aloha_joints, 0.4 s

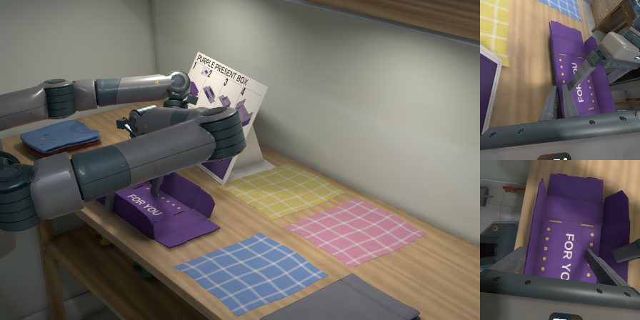R joints 99 27 -104 113 -85 57 3, 526 13 821, 0 35 -94, 99 -13 -5, 127. L joints 85 11 -83 47 -57 102 -48, 652 8 852, -53 -40 -74, -84 11 54, 13. Torso joints 565. Base. Camera -564 -1524 1754, 64 65 -41, 71 -71 -3
[1.483, 0.184, -1.452, 0.826, -0.993, 1.772, -0.842, 0.10, 1.733, 0.463, -1.820, 1.981, -1.476, 0.997, 0.051, 0.99, 0.565, 0.000, 0.000, 0.000]

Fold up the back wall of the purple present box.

[1.469, 0.181, -1.454, 0.818, -0.999, 1.766, -0.845, 0.02, 1.719, 0.460, -1.821, 1.963, -1.455, 0.999, 0.030, 1.00, 0.565, 0.000, 0.000, 0.000]
